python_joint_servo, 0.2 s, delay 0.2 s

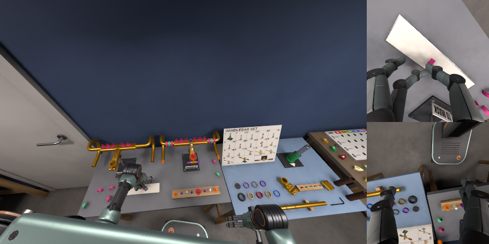R joints -40 14 128 12 -88 -85, 203 -270 944, -2 2 -100, -6 100 2, 126, tips 0 -75 146, 12 74 147, -12 74 147. L joints -11 8 90 9 -80 -41, 335 289 837, -3 0 -100, -76 65 2, 15, tips 0 4 144, 12 -52 147, -12 -4 143. Torso joints 932. Base. Head 6 47. Camera 130 8 1693, 68 7 -73, 11 -99 0
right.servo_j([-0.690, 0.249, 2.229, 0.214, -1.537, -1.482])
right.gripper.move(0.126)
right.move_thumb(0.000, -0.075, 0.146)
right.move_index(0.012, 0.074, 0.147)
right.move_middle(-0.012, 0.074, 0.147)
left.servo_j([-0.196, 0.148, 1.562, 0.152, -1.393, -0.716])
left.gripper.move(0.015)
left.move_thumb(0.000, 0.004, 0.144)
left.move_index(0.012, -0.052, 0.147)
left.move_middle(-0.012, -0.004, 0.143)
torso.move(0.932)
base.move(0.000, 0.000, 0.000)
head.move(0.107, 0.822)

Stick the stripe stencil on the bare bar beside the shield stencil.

right.servo_j([-0.689, 0.248, 2.228, 0.214, -1.538, -1.483])
left.servo_j([-0.108, 0.242, 1.744, 0.246, -1.667, -0.672])
left.gripper.move(0.000)
left.move_thumb(0.000, 0.002, 0.143)
left.move_index(0.012, -0.053, 0.147)
left.move_middle(-0.012, 0.002, 0.140)
